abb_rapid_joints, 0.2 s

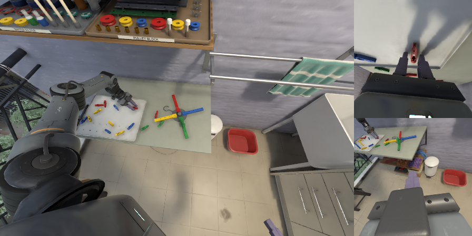R joints -15 113 -56 127 35 27 57, 309 -327 229, 49 76 -43, 84 -55 0, 0. L joints 47 67 -79 43 -60 38 -6, 379 611 24, 14 -44 -89, 95 31 0, 28. Torso joints 514. Base. Camera 209 40 807, 35 29 -89, 63 -77 0
T_ROB_R: MoveAbsJ [-15.3,113.2,-56.2,127.3,35.1,27.5,57.4], vmax, fine, tool0;
T_ROB_R: g_MoveTo 0.0;
T_ROB_L: MoveAbsJ [46.5,67.0,-79.4,42.8,-60.3,37.8,-6.3], vmax, fine, tool0;
T_ROB_L: g_MoveTo 28.4;
Set_torso [514.1];
Set_base [0.0,0.0,0.0];

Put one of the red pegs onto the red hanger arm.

T_ROB_L: MoveAbsJ [46.7,66.5,-79.8,42.0,-60.3,38.3,-6.5], vmax, fine, tool0;
Set_base [0.1,-0.1,0.0];
